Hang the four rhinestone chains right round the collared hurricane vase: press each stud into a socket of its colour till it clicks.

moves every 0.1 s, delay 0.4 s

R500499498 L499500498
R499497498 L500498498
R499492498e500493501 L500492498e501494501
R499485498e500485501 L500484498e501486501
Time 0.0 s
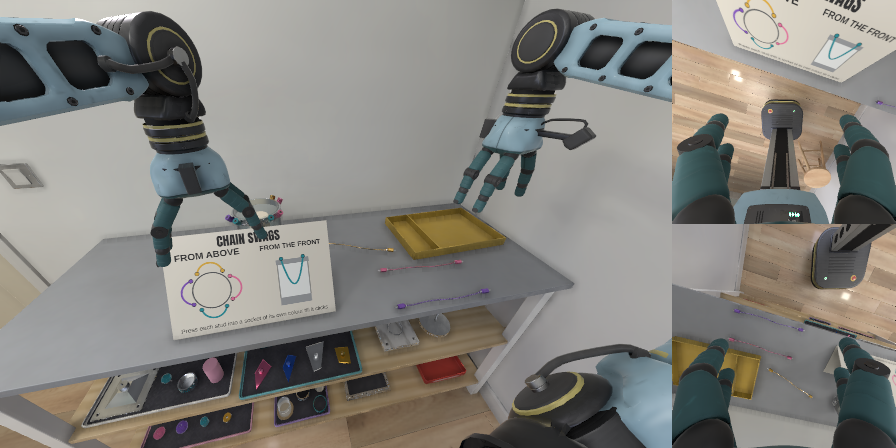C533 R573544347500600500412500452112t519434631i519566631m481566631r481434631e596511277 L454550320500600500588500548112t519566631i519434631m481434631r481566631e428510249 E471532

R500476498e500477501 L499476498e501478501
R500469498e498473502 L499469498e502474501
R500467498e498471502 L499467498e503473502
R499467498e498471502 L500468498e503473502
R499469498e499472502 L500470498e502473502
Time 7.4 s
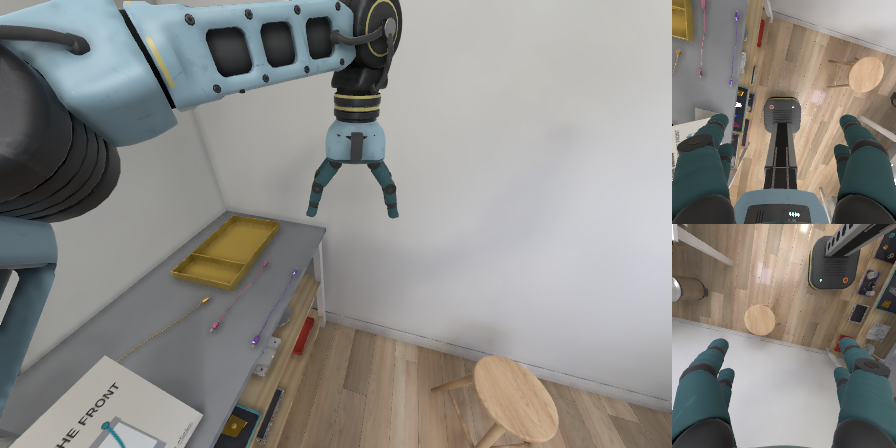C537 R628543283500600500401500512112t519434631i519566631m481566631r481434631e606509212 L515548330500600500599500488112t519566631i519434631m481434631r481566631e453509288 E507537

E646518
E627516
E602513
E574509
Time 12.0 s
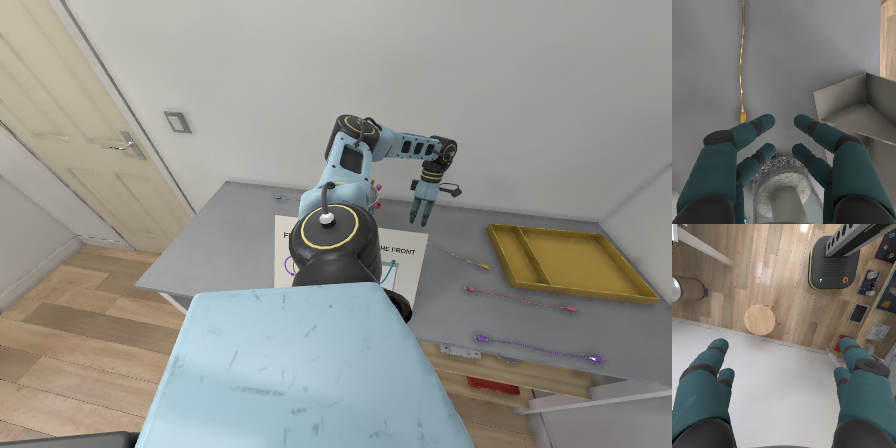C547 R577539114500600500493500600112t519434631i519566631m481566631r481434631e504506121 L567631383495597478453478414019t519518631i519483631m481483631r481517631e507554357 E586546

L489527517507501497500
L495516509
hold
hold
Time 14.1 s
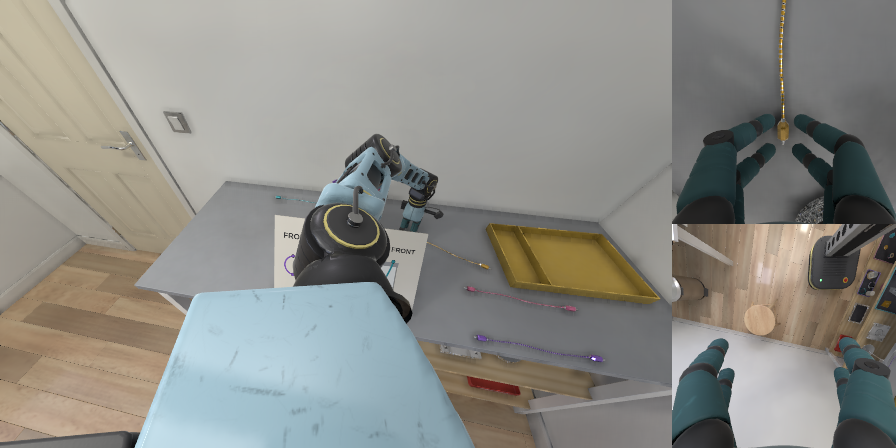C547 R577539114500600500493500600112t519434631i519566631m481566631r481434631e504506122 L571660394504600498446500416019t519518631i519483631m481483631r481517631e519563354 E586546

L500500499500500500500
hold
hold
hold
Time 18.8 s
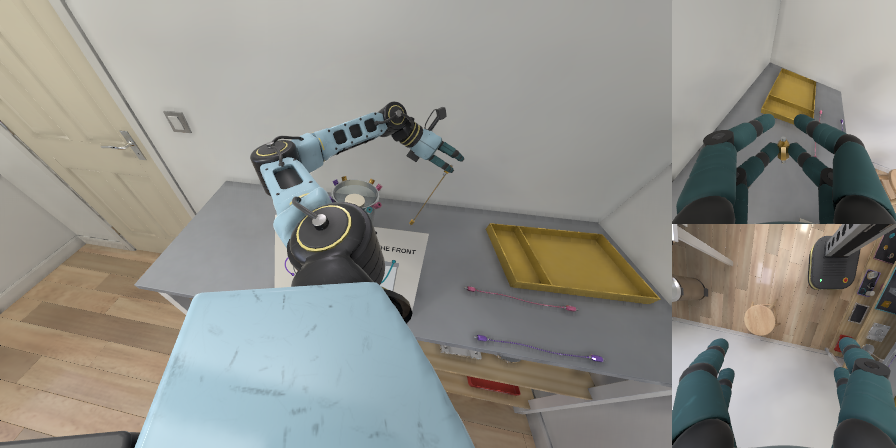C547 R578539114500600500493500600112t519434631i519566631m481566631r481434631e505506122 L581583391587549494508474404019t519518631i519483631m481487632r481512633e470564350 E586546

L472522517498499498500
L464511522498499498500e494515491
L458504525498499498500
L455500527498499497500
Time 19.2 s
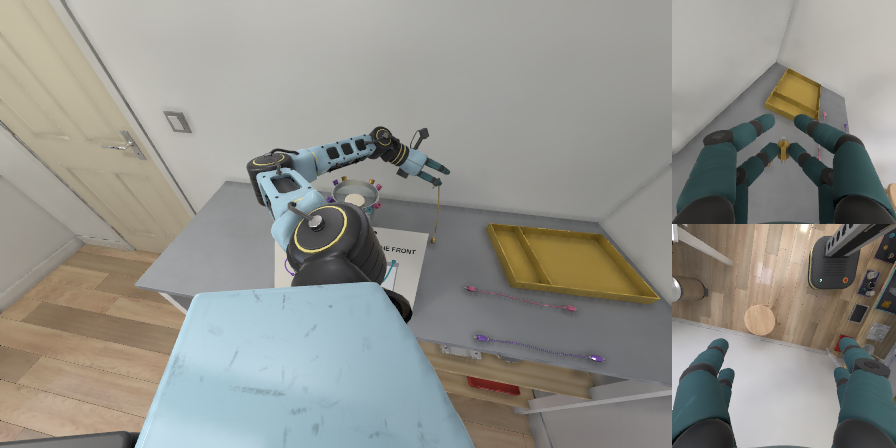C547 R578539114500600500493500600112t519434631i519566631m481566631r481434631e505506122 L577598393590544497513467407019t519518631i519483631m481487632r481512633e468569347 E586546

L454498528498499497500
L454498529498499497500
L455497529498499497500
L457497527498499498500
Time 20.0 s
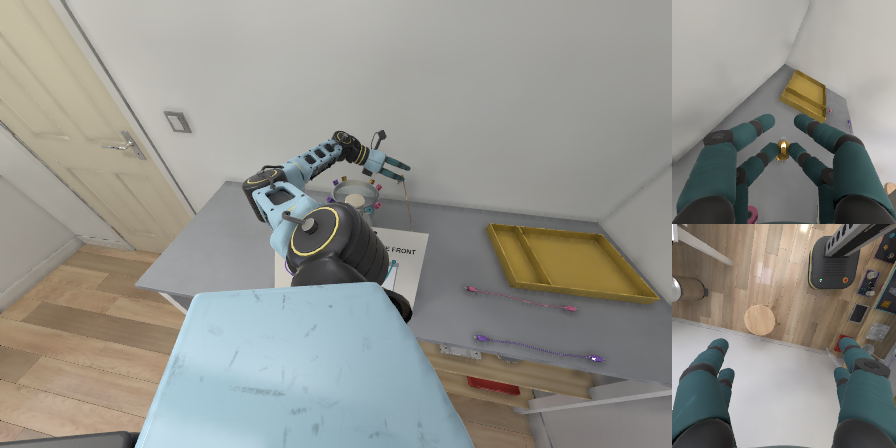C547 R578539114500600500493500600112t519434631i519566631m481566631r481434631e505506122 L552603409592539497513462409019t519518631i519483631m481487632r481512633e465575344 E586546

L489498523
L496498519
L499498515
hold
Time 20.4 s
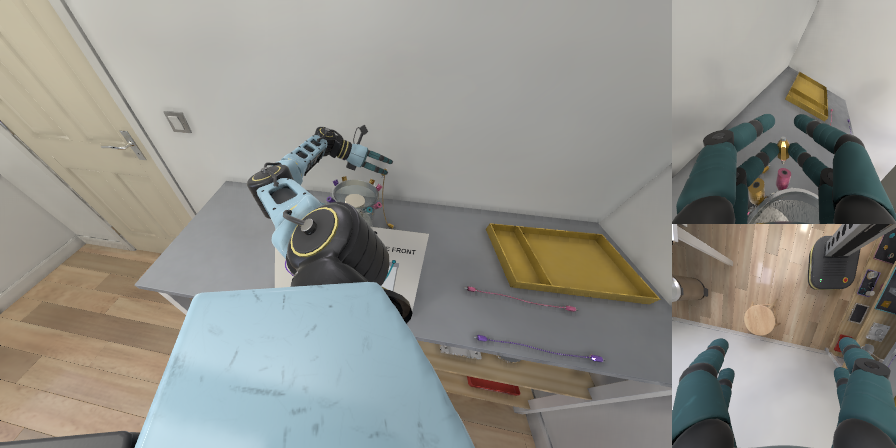C547 R578539114500600500493500600112t519434631i519566631m481566631r481434631e505506121 L540602418593537497513460409019t519518631i519483631m481487632r481512633e469574346 E586546

L500498504
hold
hold
hold
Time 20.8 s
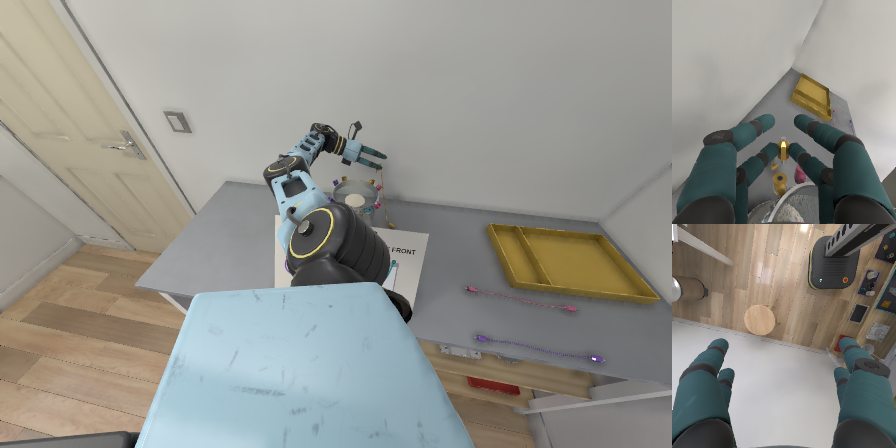C547 R578539114500600500493500600112t519434631i519566631m481566631r481434631e505506121 L537602424593537497513460409019t519518631i519483631m481487632r481512633e476571351 E586546

hold
L500499499
hold
hold
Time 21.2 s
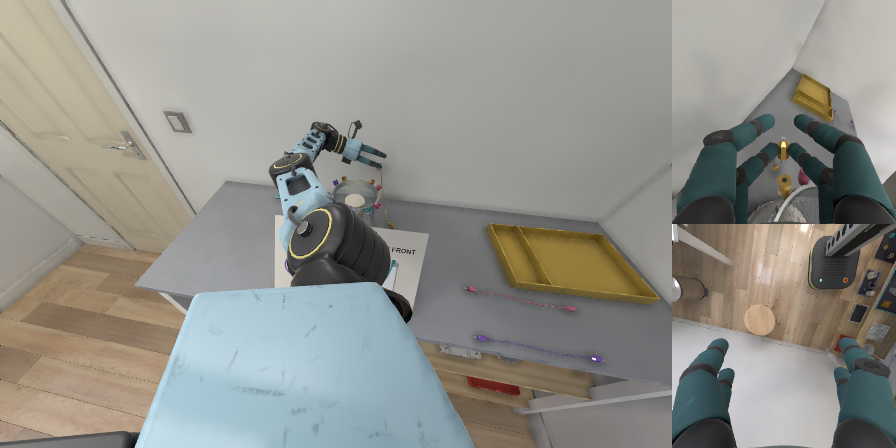C547 R578539114500600500493500600112t519434631i519566631m481566631r481434631e505506121 L537602425593537497513460409019t519518631i519483631m481487632r481512633e478571352 E586546

hold
hold
hold
hold
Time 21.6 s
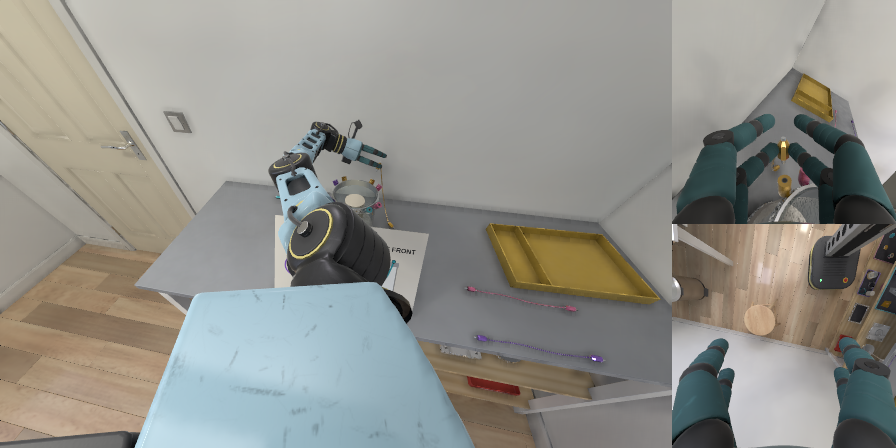C547 R578539114500600500493500600112t519434631i519566631m481566631r481434631e505506121 L538602425593537498514460409019t519518631i519483631m481487632r481512633e478571351 E586546

L499501498
L498503496
L496507494
L494510492
L493511492
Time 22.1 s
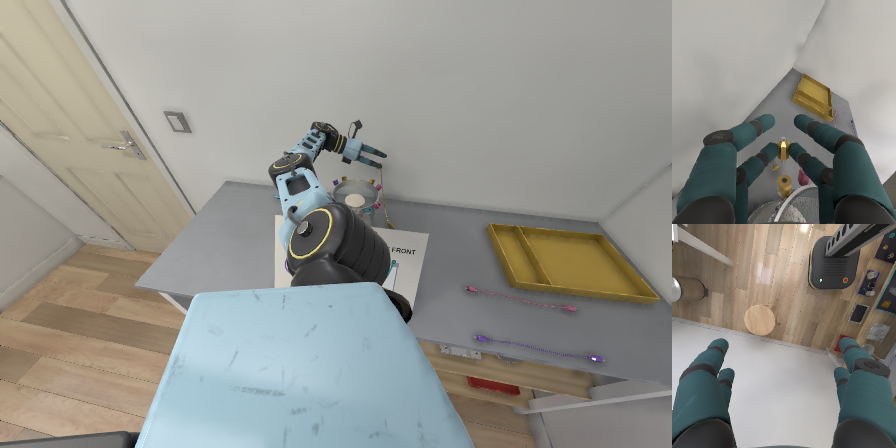C547 R578539114500600500493500600112t519434631i519566631m481566631r481434631e505506121 L538602425593537498514460409019t519518631i519483631m481487632r481512633e478571351 E586546

L493511492
L494511492
L495510493
L495508494
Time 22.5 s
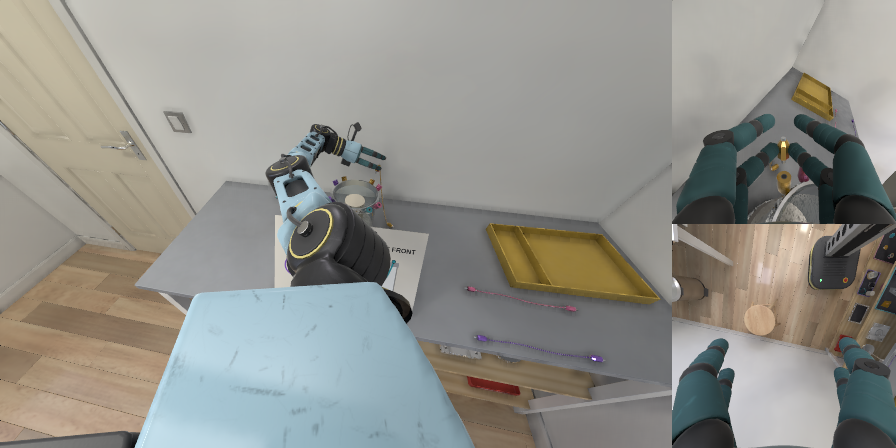C547 R578539114500600500493500600112t519434631i519566631m481566631r481434631e505506121 L537604424593537498514460409019t519518631i519483631m481487632r481512633e476572350 E586546

L496505496
L498503497
hold
hold
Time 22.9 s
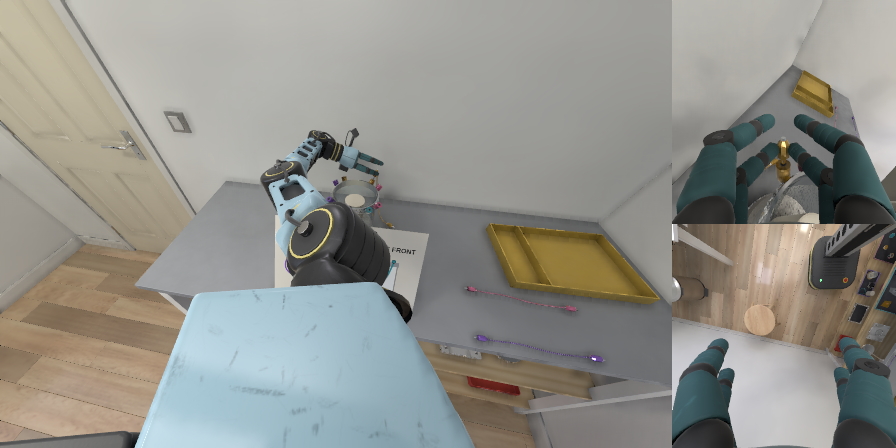C547 R578539114500600500493500600112t519434631i519566631m481566631r481434631e505506121 L535608422593537498514460409019t519518631i519483631m481487632r481512633e474574349 E586546

hold
hold
hold
hold
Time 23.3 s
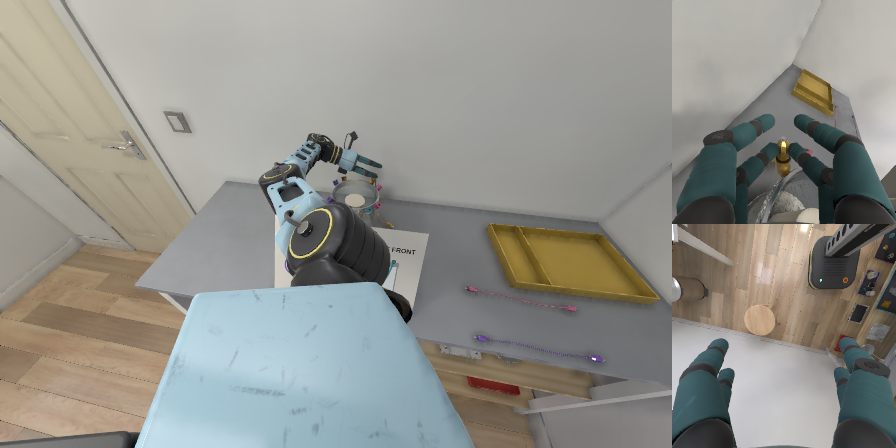C547 R578539114500600500493500600112t519434631i519566631m481566631r481434631e505506121 L534609421593537498514460409019t519518631i519483631m481487632r481512633e473575348 E586546

hold
hold
hold
hold
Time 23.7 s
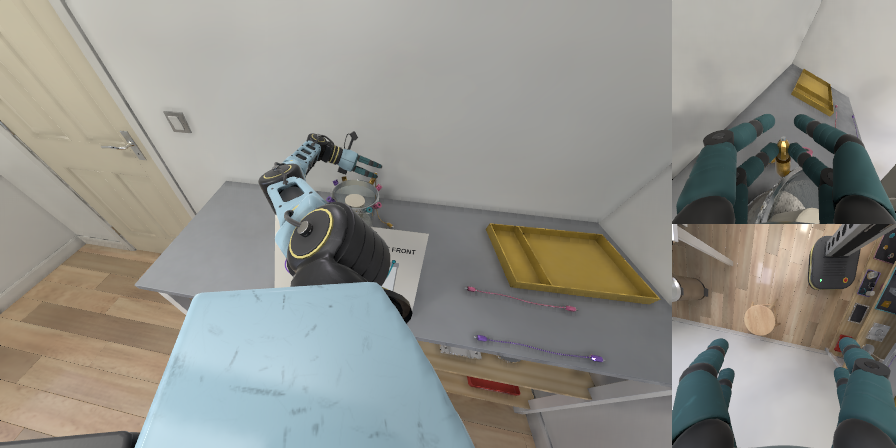C547 R578539114500600500493500600112t519434631i519566631m481566631r481434631e505506122 L534609421593537498514460409019t519518631i519483631m481486633r481513633e473575348 E586546

Lm500503499r500498499
Lm500502499r500499499
Lm500500499r500499500
Lt500503500i500497500m500498500r500501500
Lt500505500i500495500m500496500r500503500
Lt500501500i500497500m500497500
Li500499500m500496499r500505499
Lm500496499r500506499
Li500501500m500497499r500504499
Lm500499499r500502499
hold
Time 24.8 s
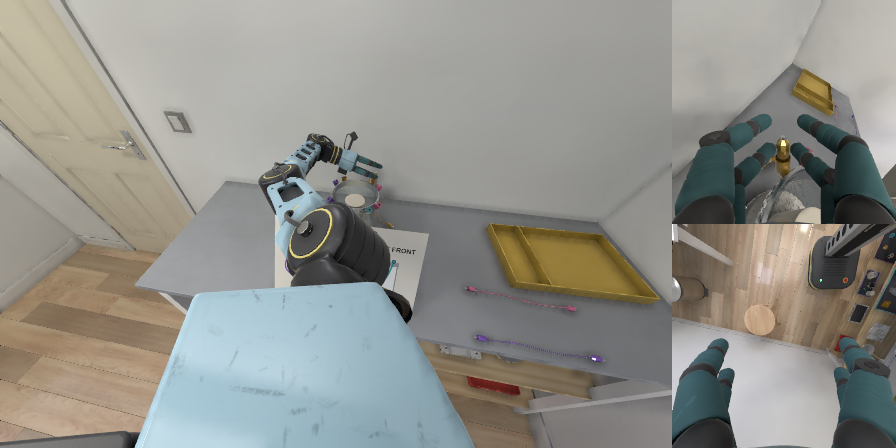C547 R578539114500600500493500600112t519434631i519566631m481566631r481434631e505506122 L534610421593537498514460409025t519521631i519479631m481483633r481516633e473575348 E586546

L501496501
L504493503
L506490505
L509488506
L508490505
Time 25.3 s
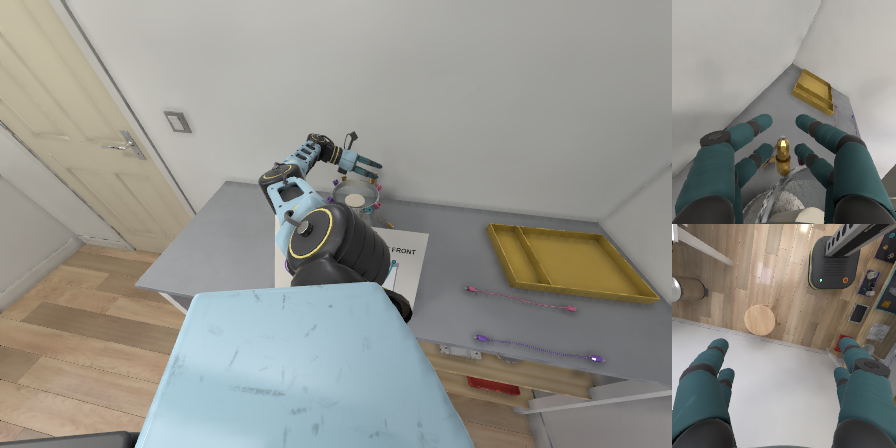C547 R578539114500600500493500600112t519434631i519566631m481566631r481434631e505506122 L534610421593537498514460409023t519520631i519480631m481480631r481520631e473575348 E586546

hold
hold
hold
Lm500502500
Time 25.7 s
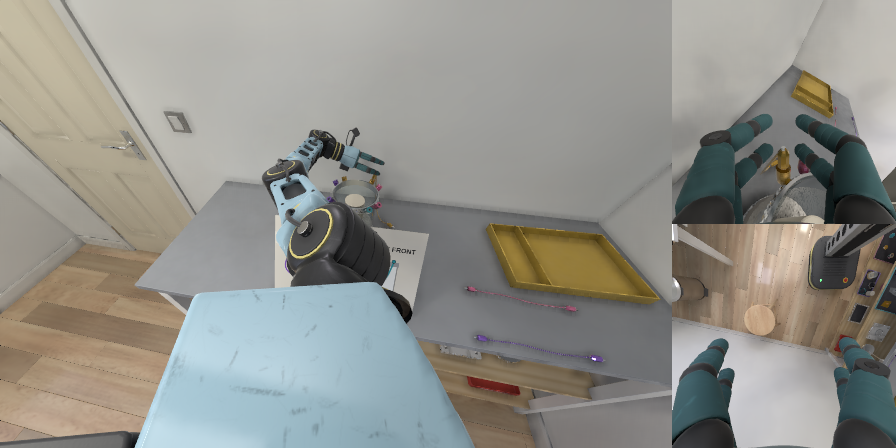C547 R578539114500600500493500600112t519434631i519566631m481566631r481434631e505506121 L536607423593537497514460409023t519520631i519480631m481480631r481520631e475574349 E586546

L499499499m500511499r500489499
hold
Lm500511498r500489498
Lm500508498r500491498
Lm500505499r500494499
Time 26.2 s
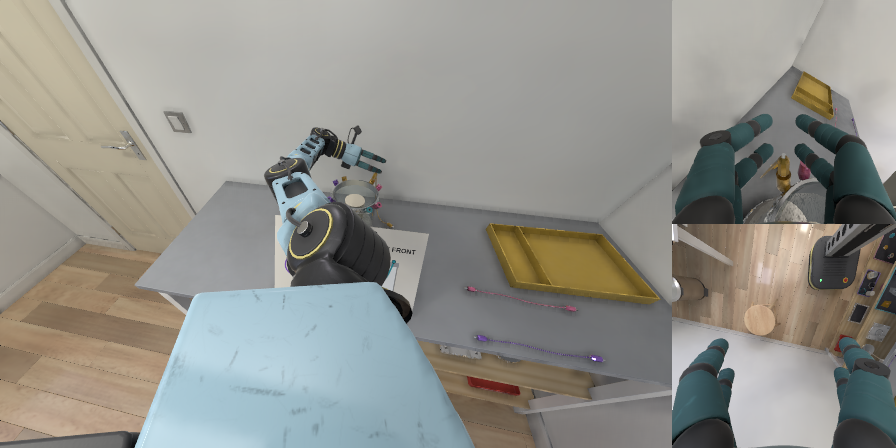C547 R578539114500600500493500600112t519434631i519566631m481566631r481434631e505506121 L537606423593537498514460409023t519520631i519480631m481481631r481520631e476573350 E586546

hold
hold
hold
hold
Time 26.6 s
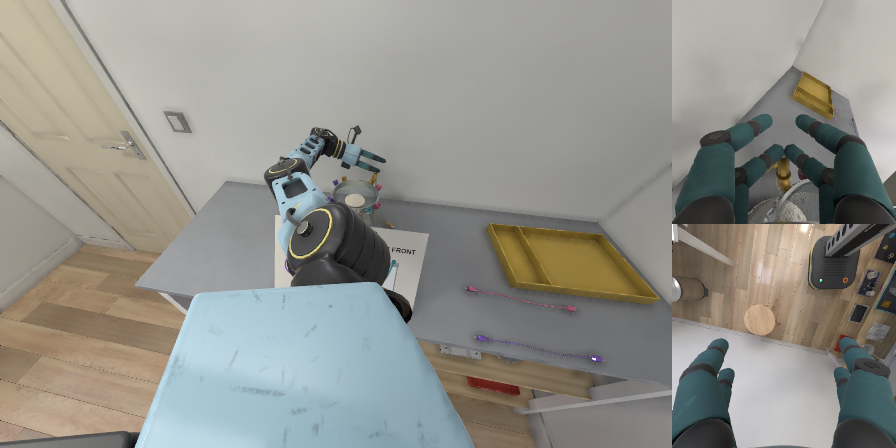C547 R578539114500600500493500600112t519434631i519566631m481566631r481434631e505506121 L537606423593537498514460409023t519520631i519480631m481493629r481507629e476573350 E586546

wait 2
L499502498
L497504497
L496506496
L496507495
L496508495m500504499r500496498
L495508495m500507497r500495497
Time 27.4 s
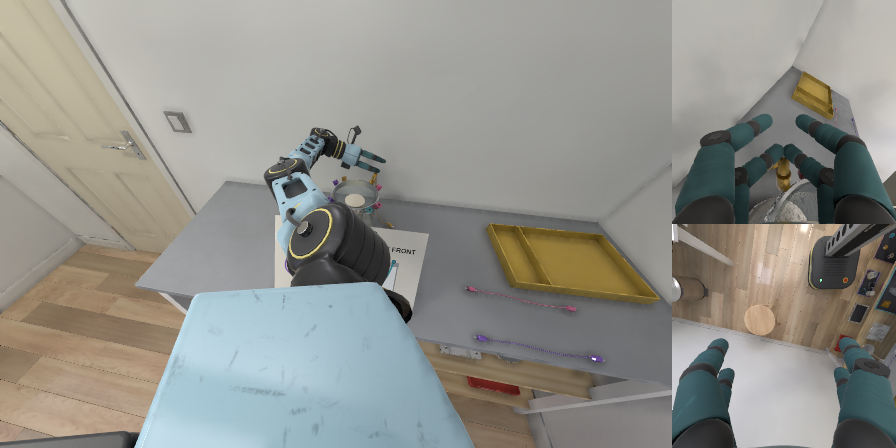C547 R578539114500600500493500600112t519434631i519566631m481566631r481434631e505506121 L537606423593537498514460409023t519520631i519480631m481493630r481507630e476573350 E586546

L495508496m500510496r500493496
Lm500513494r500491495
Lm500515493r500489494
Lr500487493
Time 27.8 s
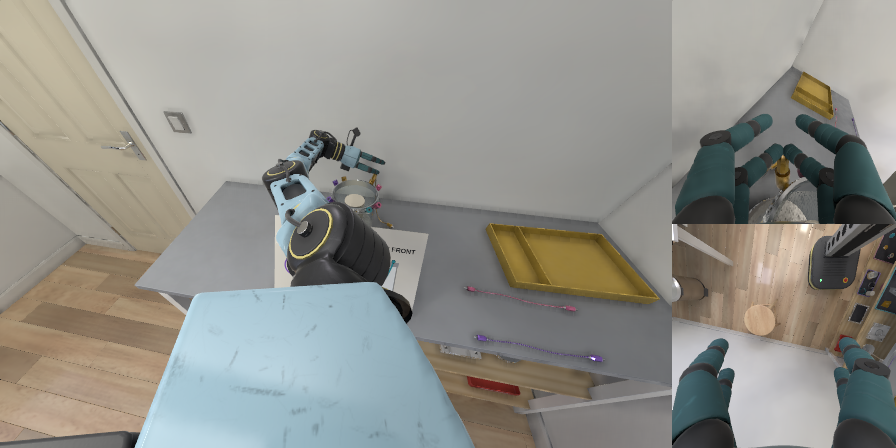C547 R578539114500600500493500600112t519434631i519566631m481566631r481434631e505506122 L536607423593537498513460409023t519520631i519480631m481492630r481507630e475574349 E586546

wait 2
L497504498t500498500i500502500m500488501r500513502
L499501500m500486501r500515502
L503494502497499503500m500486501r500516502
L508483504495497504500m500494500r500507501
L513479502490494509500m500501500r500499500
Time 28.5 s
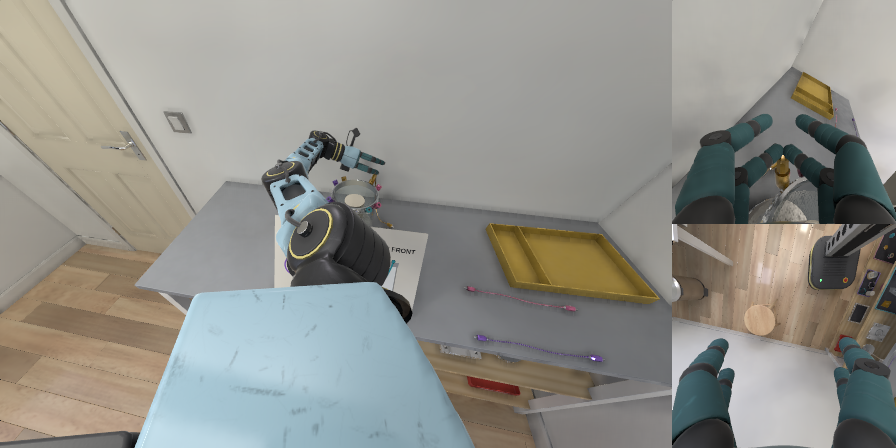C547 R578539114500600500493500600112t519434631i519566631m481566631r481434631e505506122 L536607423593536498513461409023t519519631i519480631m481492630r481507629e474574349 E586546

L515477498486491513500m500504500
L517477494482487517500e487476500
L516478491480484519500r500498500
L516479490479481520500
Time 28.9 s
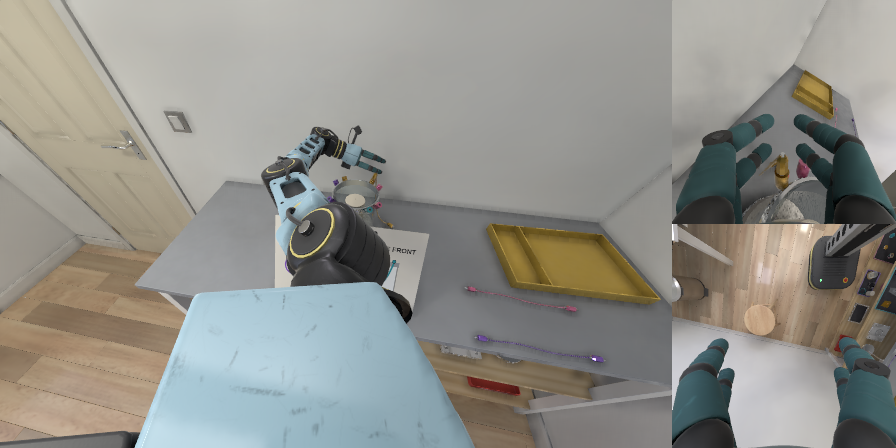C547 R578539114500600500493500600112t519434631i519566631m481566631r481434631e505506121 L537606423592539498515459410020t519518631i519482631m481479631r481522632e475573349 E586546

L516480489479479521500
L518484489480478521500
L520490489481476521500
L524503490482475520500
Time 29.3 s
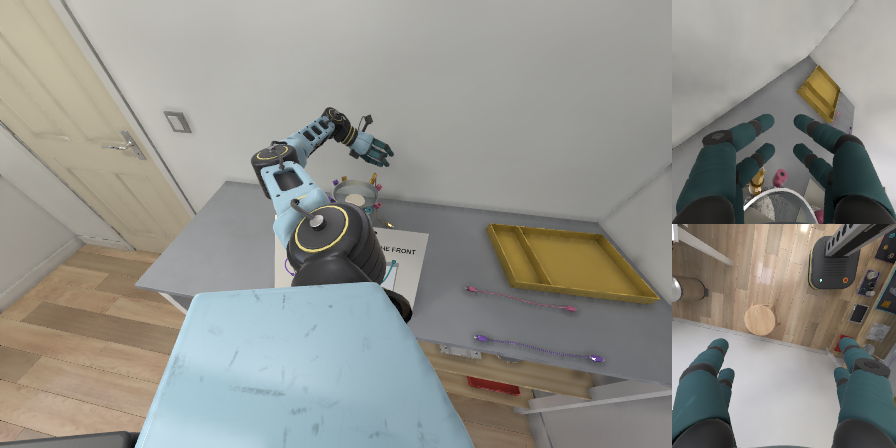C547 R578539114500600500493500600112t519434631i519566631m481566631r481434631e505506121 L542599422584554500534448422019t519518631i519482631m481482631r481519631e471565350 E586546

L528517491484473520500
L533531493486472520500
L535542493488471520500
L532550492490470519500
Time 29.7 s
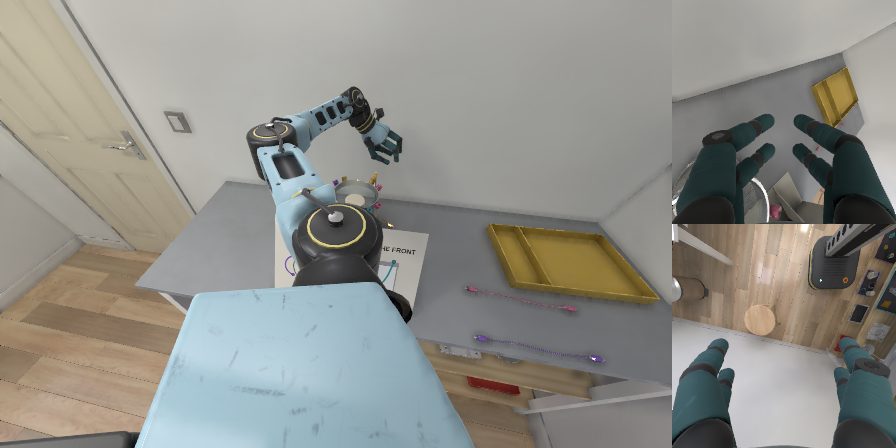C547 R578539114500600500493500600112t519434631i519566631m481566631r481434631e505506122 L548594419566575505567445450019t519518631i519482631m481482631r481518631e471555351 E586546

L526554489491469519500
L517556484493469518500
L507559479495468518500
L500560475498468518500
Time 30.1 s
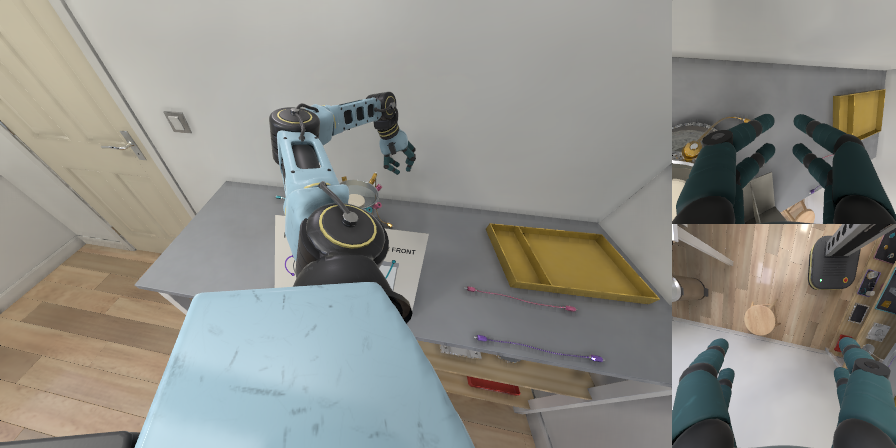C547 R578539114500600500493500600112t519434631i519566631m481566631r481434631e505506122 L556603417548587508586455478019t519518631i519482631m481482631r481518631e480549355 E586546

L496560473500467518500
L495557474502467518500
L495553477503467517500
L496544482505469516500
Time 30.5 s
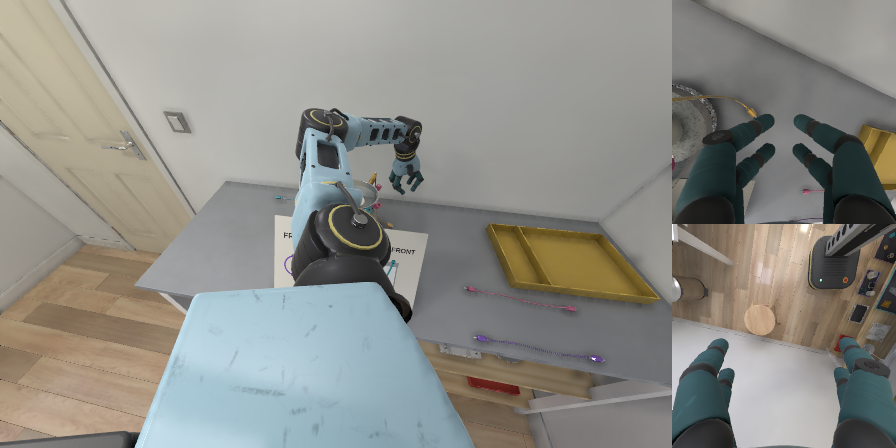C547 R578539114500600500493500600112t519434631i519566631m481566631r481434631e505506121 L563624412522597513595476518019t519518631i519482631m481482631r481518631e492551357 E586546

L497534487506472514500
L498523492505478511500
L498514495504484508500
hold
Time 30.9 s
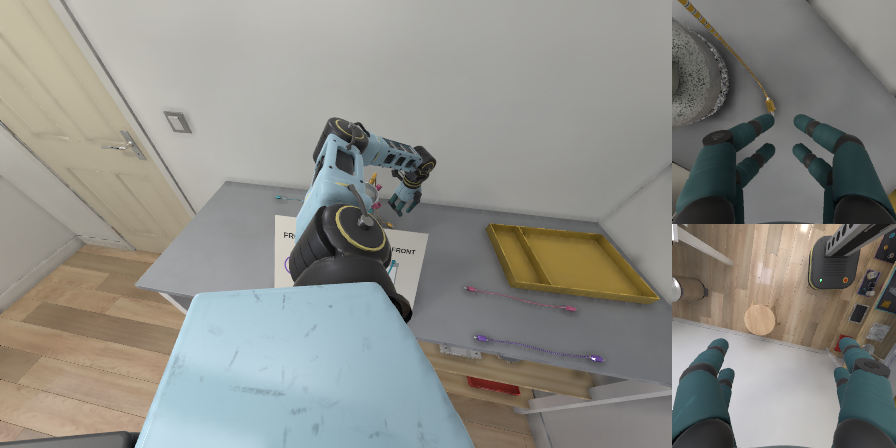C547 R578539114500600500493500600112t519434631i519566631m481566631r481434631e505506122 L561642404497598517586494551019t519518631i519482631m481482631r481518631e502556358 E586546

L499502498502496502500
hold
hold
hold
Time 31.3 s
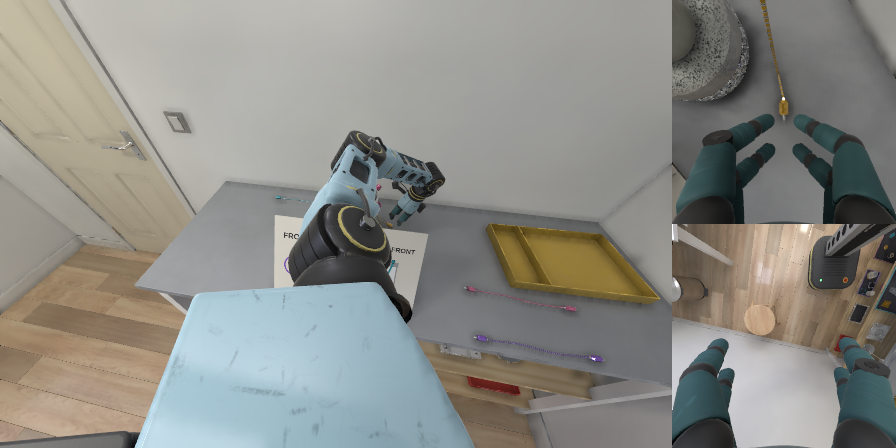C547 R577539114500600500493500600112t519434631i519566631m481566631r481434631e504506121 L560650402481596520571500570019t519518631i519482631m481482631r481518631e511562356 E586546

hold
L495504504
L491509508
L484516515e507504499
L481521519e508507497
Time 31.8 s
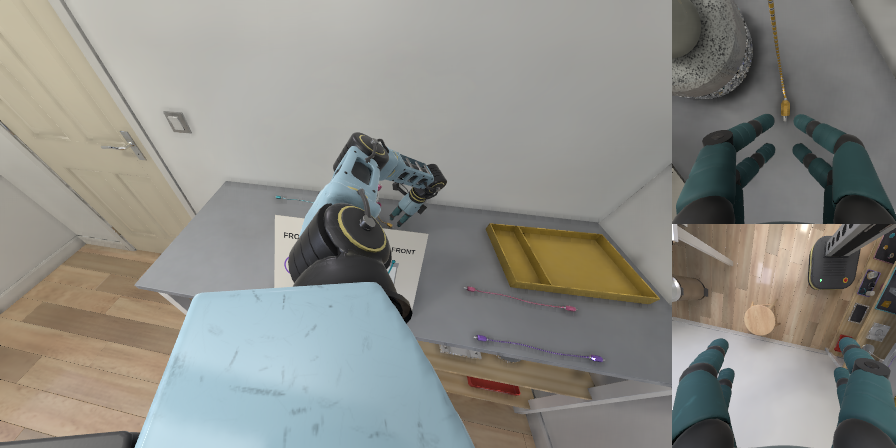C547 R577539114500600500493500600112t519434631i519566631m481566631r481434631e504506122 L560650402479596520570500572019t519518631i519482631m481482631r481518631e513563356 E586546

L481522519
L484521516
L488517511
L493512506
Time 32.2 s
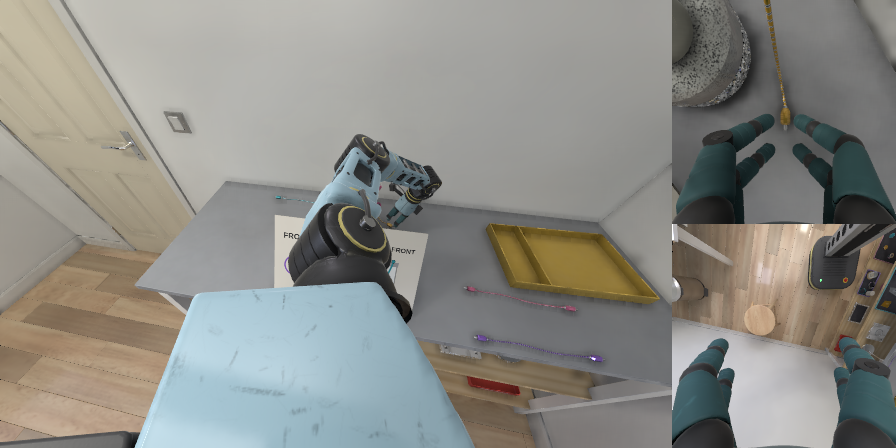C547 R577539114500600500493500600112t519434631i519566631m481566631r481434631e504506122 L557654405479596520570500572019t519518631i519482631m481482631r481518631e513564356 E586546

L496507503
hold
hold
hold
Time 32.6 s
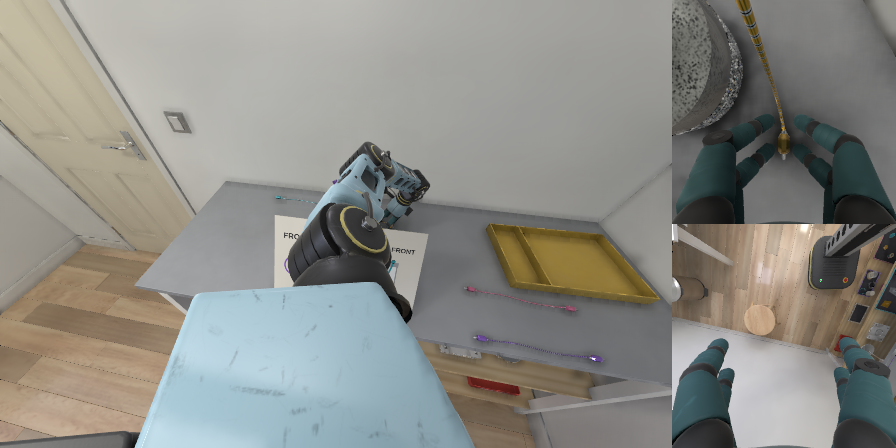C547 R577539114500600500493500600112t519434631i519566631m481566631r481434631e504506121 L552661410479596520570500572019t519518631i519482631m481482631r481518631e516567354 E586546

hold
hold
L499499500
Lr500500499
hold
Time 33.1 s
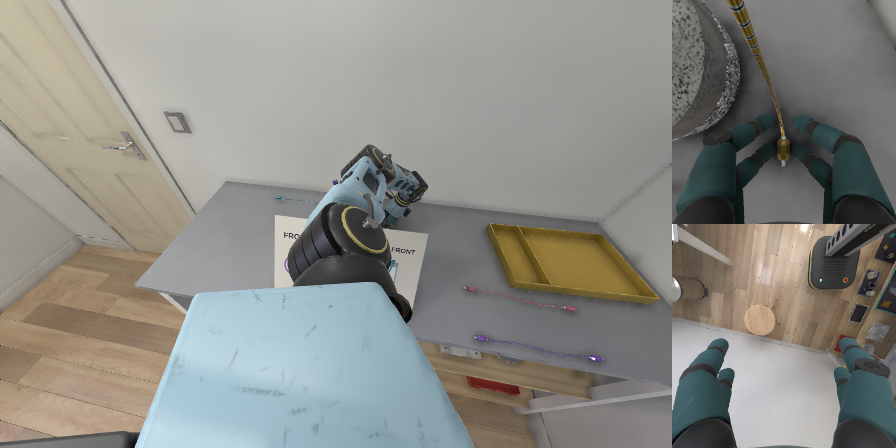C547 R577539114500600500493500600112t519434631i519566631m481566631r481434631e504506122 L552662410479596520570500572019t519518631i519482631m481482631r481518631e517568354 E586546

hold
L499499499
Lr500500501
hold
Lm500508500r500492500
Lr500492500
hold
Lm500506499r500494500
Lm500510498r500490498
Lm500513496r500487497
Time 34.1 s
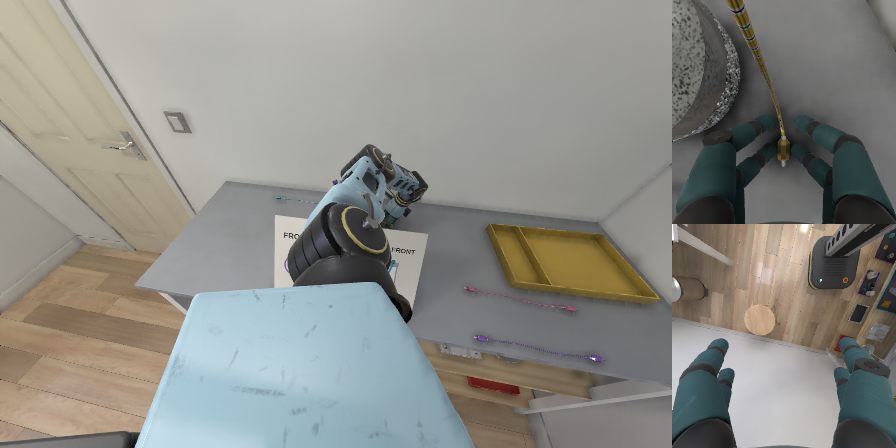C547 R577539114500600500493500600112t519434631i519566631m481566631r481434631e504506121 L552662410479596520570500572019t519518631i519482631m481484631r481516631e517568354 E586546

Lm500515495r500485495
Lm500517493r500483493
Lr500484493
hold
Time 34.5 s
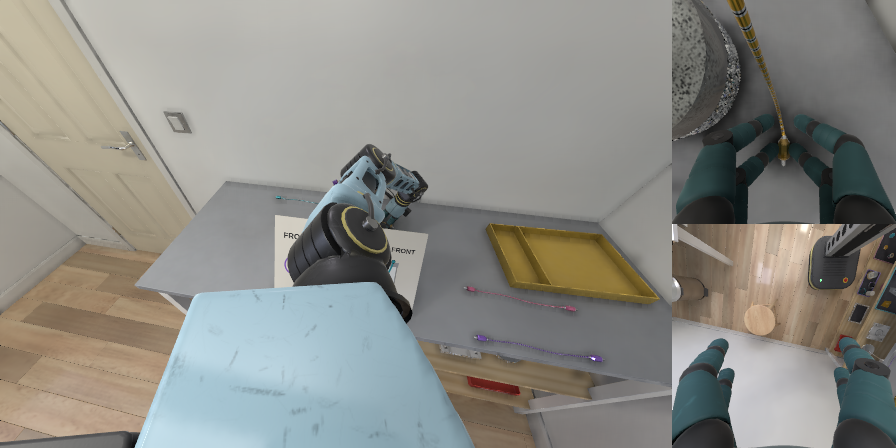C547 R577539114500600500493500600112t519434631i519566631m481566631r481434631e504506122 L552662410479596520570500572019t519518631i519482631m481487632r481513633e517568354 E586546

hold
L499497500
L499493501
L500484503500500501500
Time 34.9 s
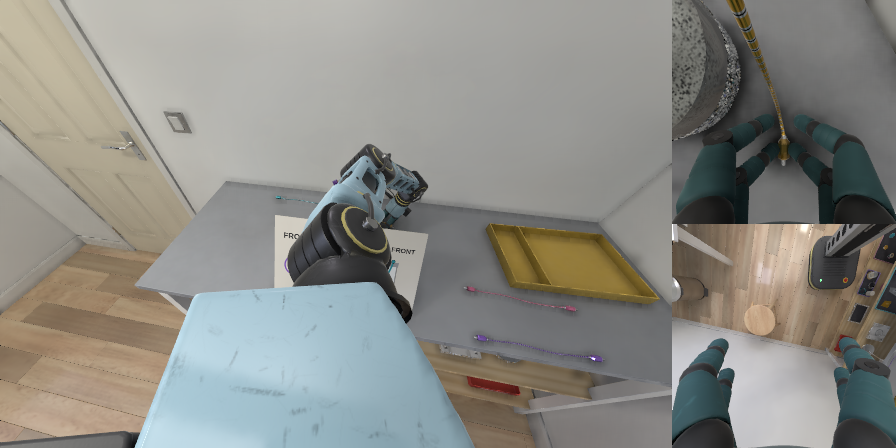C547 R577539114500600500493500600112t519434631i519566631m481566631r481434631e504506122 L552662410479596520570500572019t519518631i519482631m481488633r481512633e517568354 E586546

L501474504501500502500
L503461506503500504500
L504449507504501506500
L504438510506502510500
L501432513508502513500
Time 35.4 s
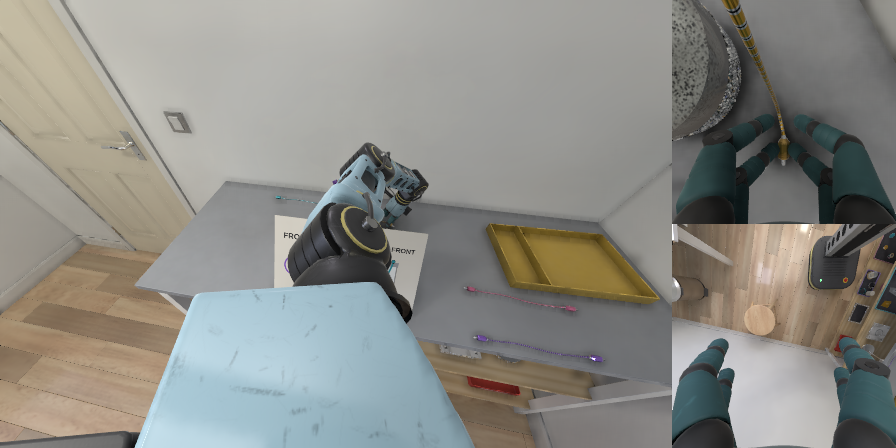C547 R577539114500600500493500600112t519434631i519566631m481566631r481434631e504506121 L552660411479596520570500572019t519518631i519482631m481488633r481512633e516567354 E586546

L496429517511503514500
L490429521512503515500
L483431526514504516500
L477434529514504517500
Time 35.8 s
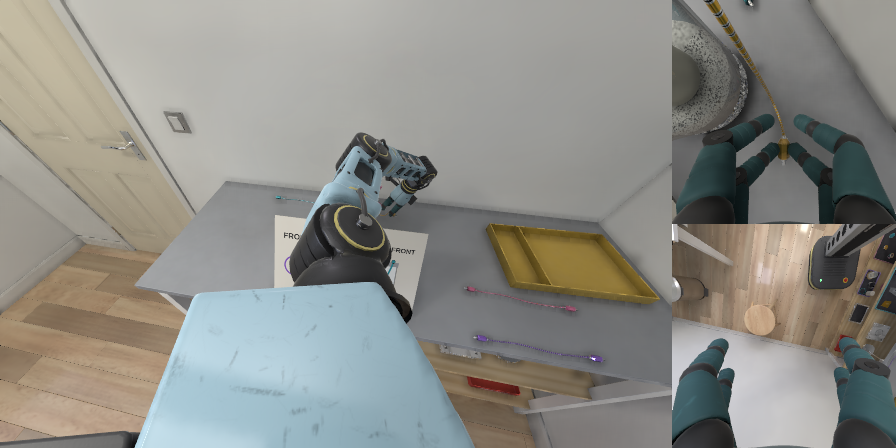C547 R577539114500600500493500600112t519434631i519566631m481566631r481434631e504506121 L553645413474593524571502571019t519518631i519482631m481488633r481512633e514562356 E586546

L472441529514504518500
L468449528514503519500
L463462525513502520500
L458474522512501522500
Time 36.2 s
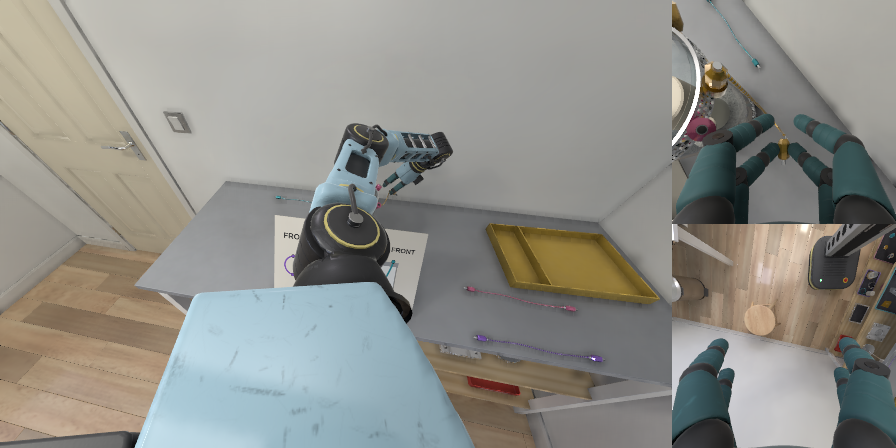C547 R577539114500600500493500600112t519434631i519566631m481566631r481434631e504506122 L551623420461585536573504568019t519518631i519482631m481488633r481512633e512558357 E586546

L452486519511500523500
L450494516510499524500
L449498511509499523500
L450500505508499521500
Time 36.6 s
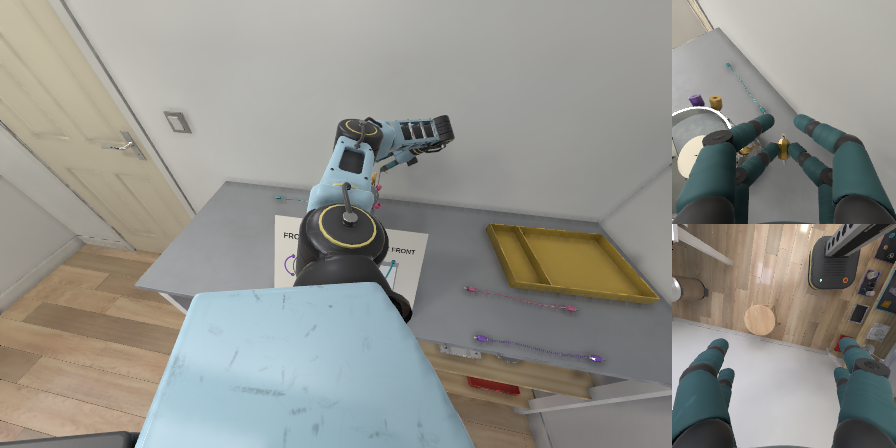C547 R577539114500600500493500600112t519434631i519566631m481566631r481434631e504506121 L542606430448570549574509566019t519518631i519482631m481488633r481512633e510555357 E586546

L452500498507500518500
L455500492507500515500
L460502487506500512500
L468504484505500510500
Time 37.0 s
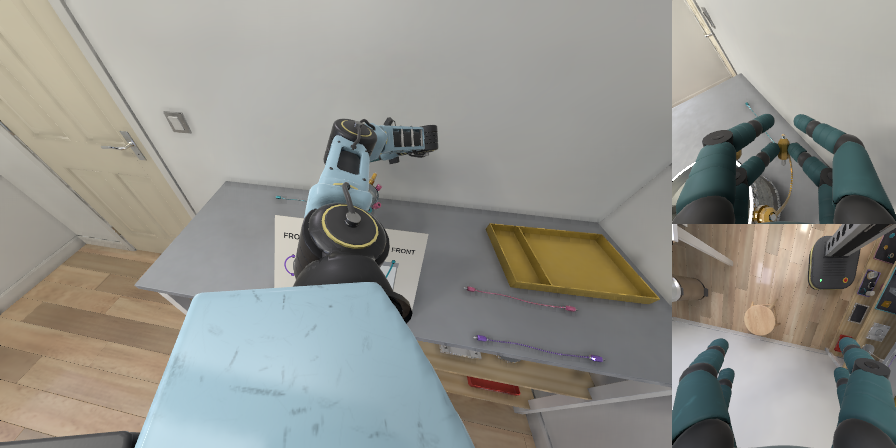C547 R577539114500600500493500600112t519434631i519566631m481566631r481434631e504506121 L526602435432548556570520568019t519518631i519482631m481488633r481512633e506556357 E586546

L479506483503500507500
L489507483
L497507486500499502500
L500506489500499501500
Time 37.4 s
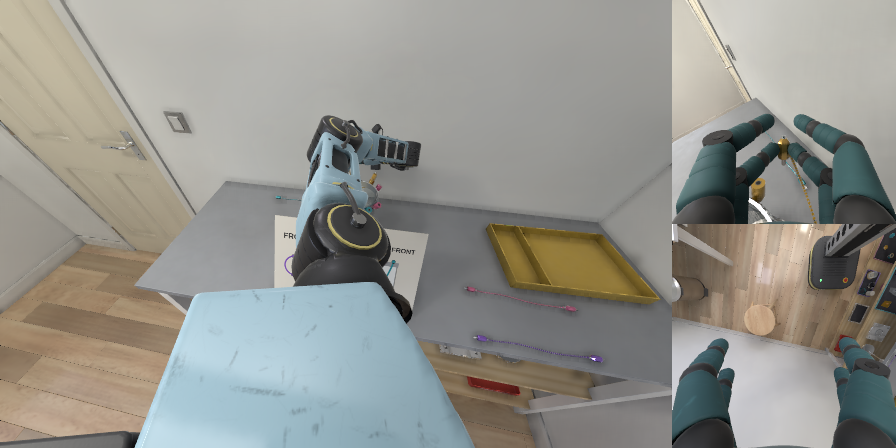C547 R577539114500600500493500600112t519434631i519566631m481566631r481434631e505506121 L511602434425530559566526570019t519518631i519482631m481488633r481512633e498555358 E586546

hold
hold
L499500498
hold
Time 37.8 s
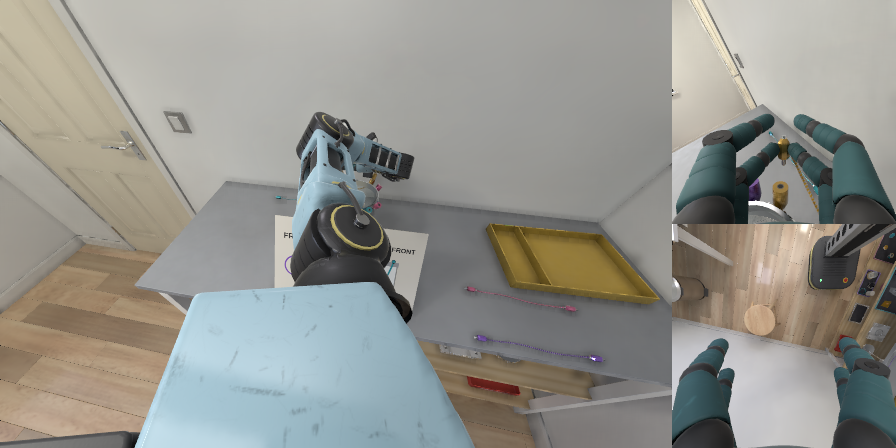C547 R578539114500600500493500600112t519434631i519566631m481566631r481434631e505506121 L507604429424524560565529571019t519518631i519482631m481488633r481512633e494554357 E586546

hold
hold
hold
hold
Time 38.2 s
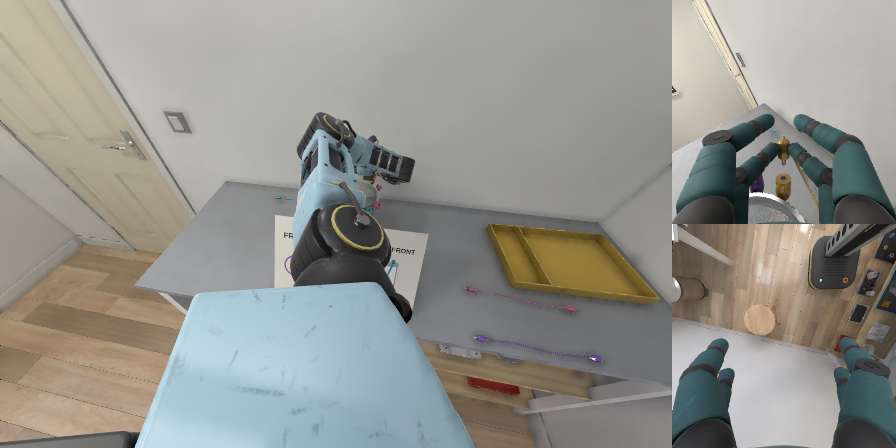C547 R578539114500600500493500600112t519434631i519566631m481566631r481434631e505506121 L507605428423523560564529571019t519518631i519482631m481488633r481512633e494554358 E586546

hold
L500501498
L501502496
L502505494
L503507493
L503508493
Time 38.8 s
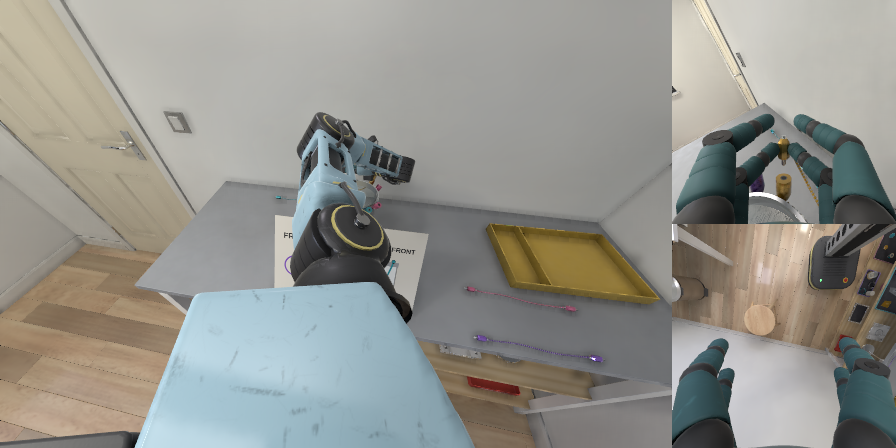C547 R578539114500600500493500600112t519434631i519566631m481566631r481434631e505506121 L507605428423524560564529571019t519518631i519482631m481488633r481512633e494554358 E586546

L502508493
L501507494
L500505495
L500503497
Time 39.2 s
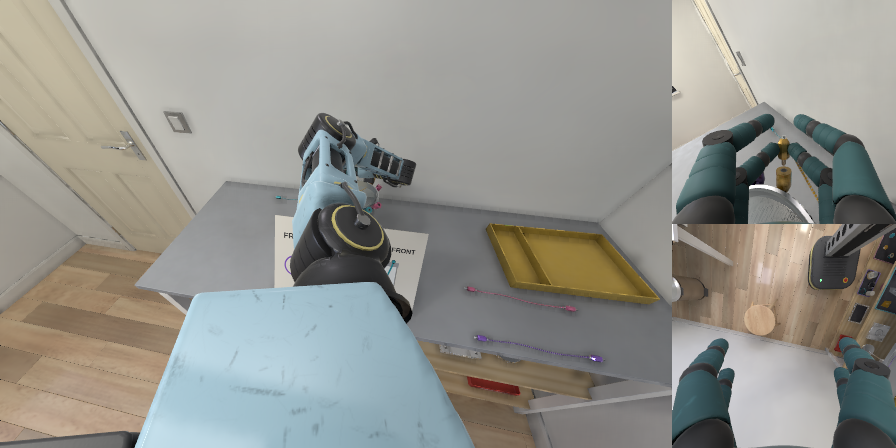C547 R578539114500600500493500600112t519434631i519566631m481566631r481434631e505506121 L508607426423524560564529571019t519518631i519482631m481488633r481512633e495554358 E586546

hold
hold
hold
Lm500502499r500498499
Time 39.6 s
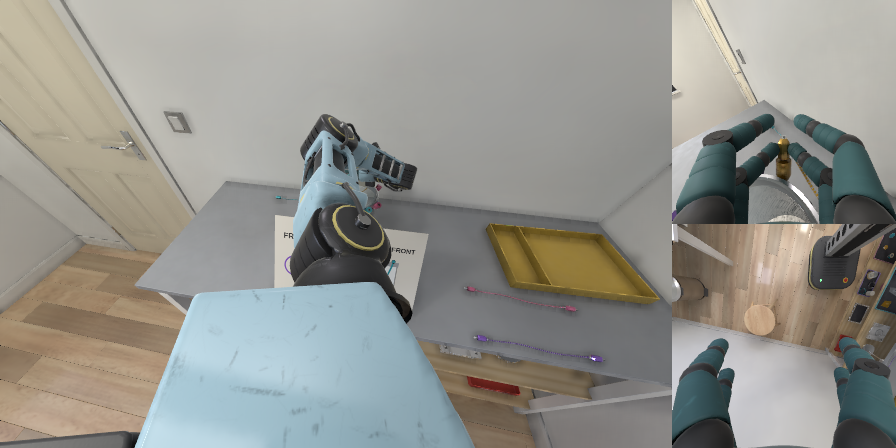C547 R578539114500600500493500600112t519434631i519566631m481566631r481434631e505506121 L509609425423523560564529571019t519518631i519482631m481488633r481512633e496555358 E586546

L499500499m500501500r500499500
Lt500501500i500499500m500499500r500501500
Lt500504500i500496500m500497500r500502500
Lt500504500m500496499r500504499
Lt500501500i500499500
Lt500499500m500493499r500508499
Lm500495499r500505499
Lm500497499r500502499
